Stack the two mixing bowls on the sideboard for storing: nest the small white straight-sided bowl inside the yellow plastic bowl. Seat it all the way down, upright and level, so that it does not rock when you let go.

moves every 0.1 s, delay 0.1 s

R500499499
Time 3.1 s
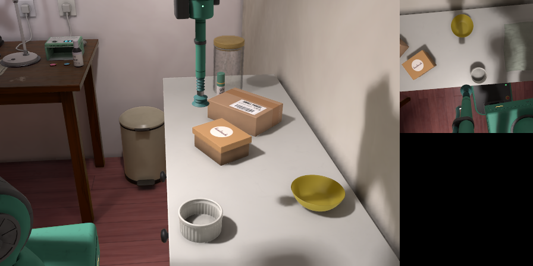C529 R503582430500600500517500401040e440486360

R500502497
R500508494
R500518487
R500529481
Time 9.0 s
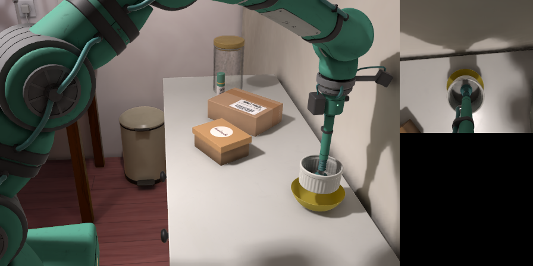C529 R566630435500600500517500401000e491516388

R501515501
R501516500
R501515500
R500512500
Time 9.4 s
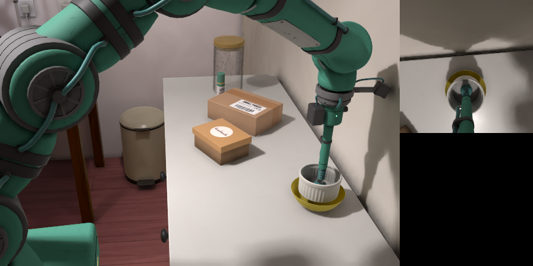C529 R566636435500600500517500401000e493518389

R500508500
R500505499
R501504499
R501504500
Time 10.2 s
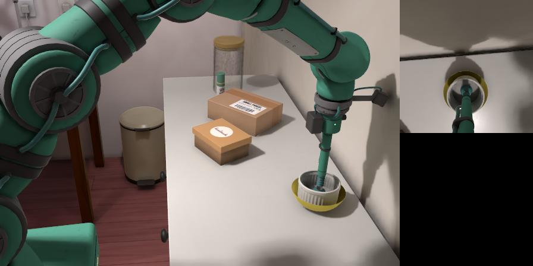C529 R567639435501600500517500401000e494519390

R500501499
R500498499
R499492499
R499486499
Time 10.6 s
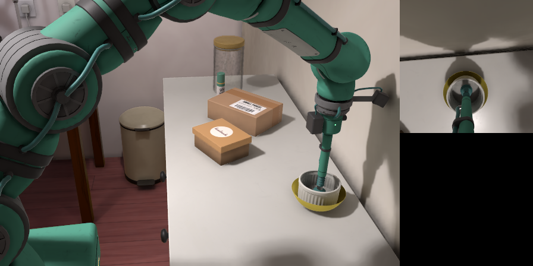C529 R567638435500600500517500401040e493519389

R499477500
R499468500
R498459499
R495454499
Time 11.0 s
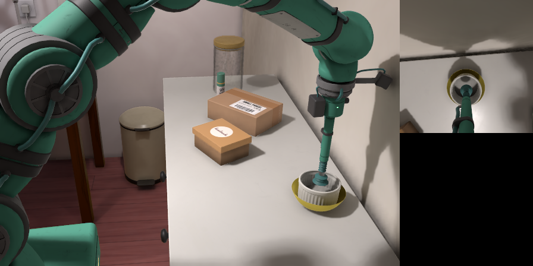C529 R566626435501600500517500401040e490514387

R489454498
R484457498
R482465498
R484474498
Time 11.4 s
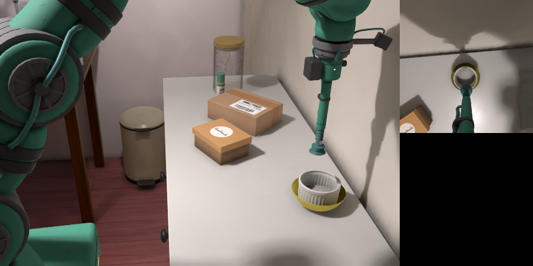C529 R561608435501600500517500401040e482506384

R487484498
R492490498
R496494499
R498497499
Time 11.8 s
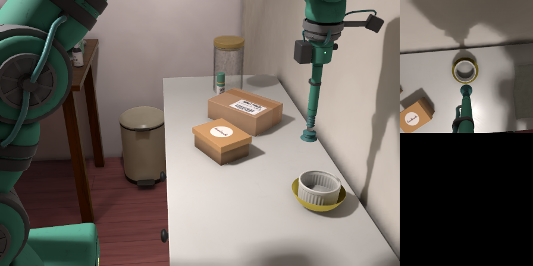C529 R557603434501600500517500401040e479503382

hold
hold
hold
hold
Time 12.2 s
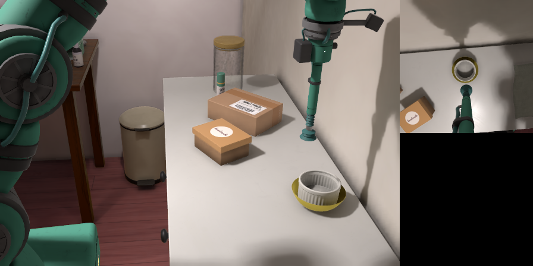C529 R557603434500600500517500401040e479503382

hold
hold
hold
hold
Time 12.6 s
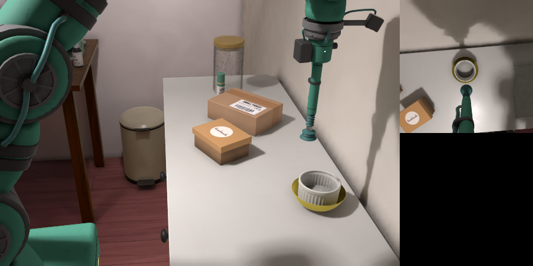C529 R557603434500600500517500401040e479503382

done
